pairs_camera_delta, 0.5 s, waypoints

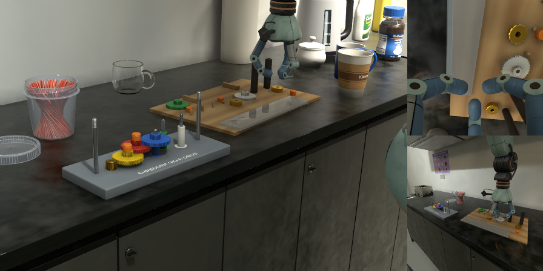R 173 -138 1481, -4 94 34, -48 -32 82, 23, tips 0 -19 132, 17 9 133, -17 9 133. Base. Camera 447, 3 -94 -34

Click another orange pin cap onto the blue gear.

position x=+50 y=+6 z=+80 rotation rx=+0.5 ry=-3.0 rz=-1.8 grip=-1 thumb thumb_x=+0 thumb_y=-1 thumb_z=+0 index index_x=+1 index_y=+0 index_z=+0 middle middle_x=-1 middle_y=-1 middle_z=+0 | base forward=+0 left=+0 turn_left=+0.0
